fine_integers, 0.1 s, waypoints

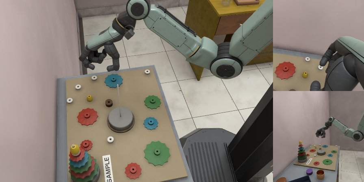R 635 -61 153, 4 31 -95, 99 -15 0, 26, tips 22 24 129, 22 86 130, 8 52 90, -13 48 80. Camera 518 529 782, -1 -62 -79, -100 2 0
63520,-6128,15263,-22126,-18948,-3492,2588,2200,2430,12948,2235,8609,13010,781,5247,9004,-1322,4780,7971

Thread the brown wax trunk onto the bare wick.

61978,-5290,12479,-22050,-18388,-4136,2434,2251,2538,12919,2225,8650,13002,765,5227,8966,-1321,4842,8007
